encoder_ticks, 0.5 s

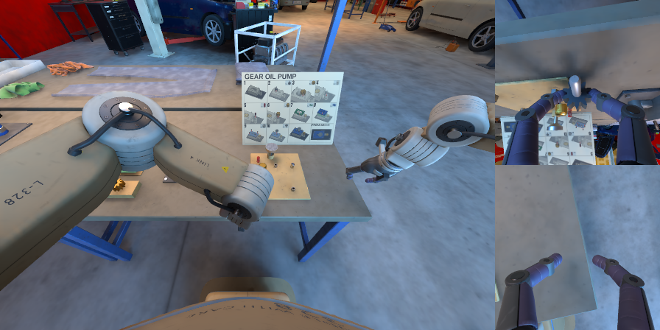R joints 101 56 -107 106 -70 -17 -117, 456 -392 56, 34 -9 -94, -25 -97 0, 44, tips 0 -31 146, 0 30 147. L joints 96 -17 -115 98 -79 -38 113, 415 -1 29, 64 -6 -77, 9 100 0, 29, tips 0 23 145, 0 -23 146. Torso joints 430. Base. Head 0 48. Camera 107 -2 517, 67 0 -75, 0 -100 0
3203,2683,829,3257,1250,1860,718,44,0,-31,146,0,30,147,3136,1859,741,3160,1152,1616,3338,29,0,23,145,0,-23,146,430,0,0,2048,2050,2595

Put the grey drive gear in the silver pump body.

3206,2684,830,3260,1247,1861,719,44,0,-31,145,0,30,147,3223,1859,776,3214,1131,1688,3379,15,0,8,140,0,-1,137,429,0,0,2048,2050,2595
